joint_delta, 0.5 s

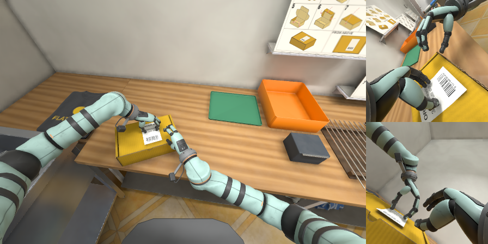R joints 24 20 -57 104 -52 -40 108, 455 64 954, 67 53 -52, 53 14 84, 32, tips 13 16 105, 18 61 105, 3 61 105. L joints 48 46 -43 89 100 -72 -11, 510 145 919, 0 0 -100, -37 93 0, 38, tips 12 -15 105, 18 -65 105, 3 -66 106. Torso joints 306. Base. Head 0 45. Camera 109 1 1432, 66 0 -75, 0 -100 0

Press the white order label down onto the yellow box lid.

R507627556569563548511499t499501500i500500501m500500500 L459521485601444524568501t501501500i499501500m500501500 B500500500
